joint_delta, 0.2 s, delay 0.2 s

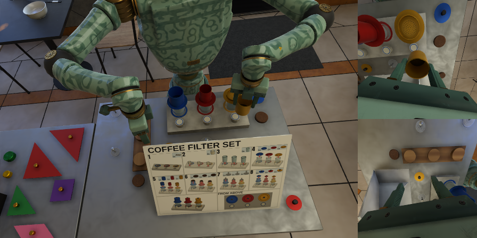R joints 88 49 -76 99 129 -123 1, 487 -262 200, 0 0 -100, -100 -1 0, 72. L joints 88 29 -82 101 123 -116 81, 460 104 168, 1 0 -100, 49 87 0, 53. Torso joints 368. Base. Camera 867 -176 838, -52 5 -85, 24 97 -9

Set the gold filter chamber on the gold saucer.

R497499500498497501498500 L561546482666578496629494 T501 B500500500
